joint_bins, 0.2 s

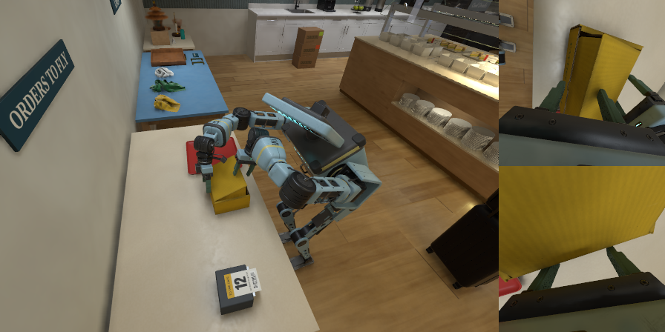R joints 133 11 -93 59 -75 81 47, 645 -23 74, 7 24 -97, -4 97 24, 88. L joints 147 15 -91 104 -85 90 0, 479 2 136, 32 0 -95, 95 1 32, 60. Torso joints 319. Base. Camera 712 734 893, -25 -69 -68, -95 30 5

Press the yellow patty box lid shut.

128 128 128 128 128 128 128 204 128 127 130 127 132 129 128 140 128 128 128 128
